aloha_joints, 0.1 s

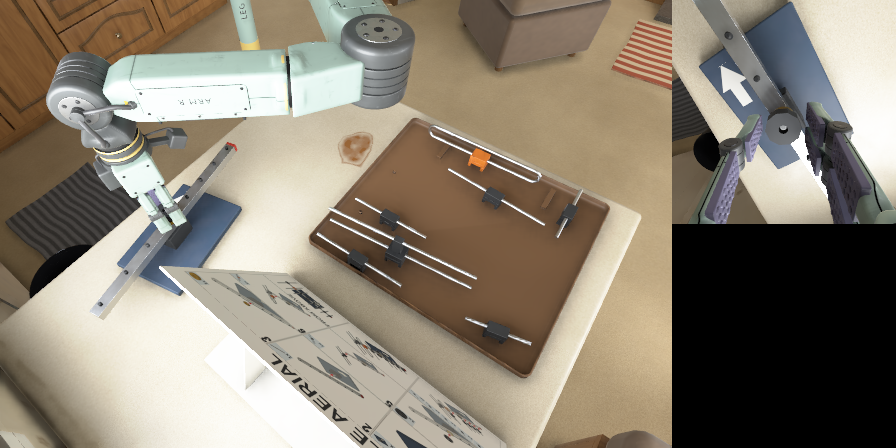R joints -7 92 85 105 87 94 153, 571 -350 97, 1 0 -100, 95 32 1, 43. Torso joints 618. Base. Camera 1043 -150 671, -53 10 -84, 26 97 -4
[-0.126, 1.611, 1.481, 1.839, 1.515, 1.646, 2.674, 0.36, 0.618, 0.000, 0.000, 0.000]

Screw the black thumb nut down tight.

[-0.125, 1.617, 1.485, 1.838, 1.511, 1.641, 2.474, 0.36, 0.618, 0.000, 0.000, 0.000]
